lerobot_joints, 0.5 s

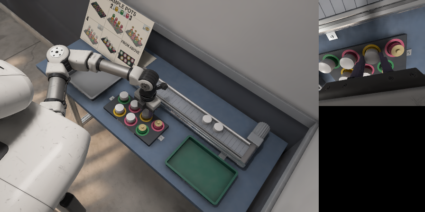R joints -36 96 85 122 82 91 110, 609 -173 54, 0 0 -100, -29 -96 0, 39. Torso joints 624. Base. Camera 39 -418 1004, 54 18 -82, 42 -91 8
{"j1.pos": -36.3, "j2.pos": 95.9, "j3.pos": 84.8, "j4.pos": 122.1, "j5.pos": 82.5, "j6.pos": 91.4, "j7.pos": 110.5, "grip.pos": 36, "t1.pos": 623.9, "forward.pos": 0.0, "left.pos": 0.0, "turn_left.pos": 0.0}

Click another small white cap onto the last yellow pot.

{"j1.pos": -36.2, "j2.pos": 96.2, "j3.pos": 84.2, "j4.pos": 121.9, "j5.pos": 81.8, "j6.pos": 91.8, "j7.pos": 110.6, "grip.pos": 0, "t1.pos": 624.2, "forward.pos": 0.0, "left.pos": 0.0, "turn_left.pos": 0.0}
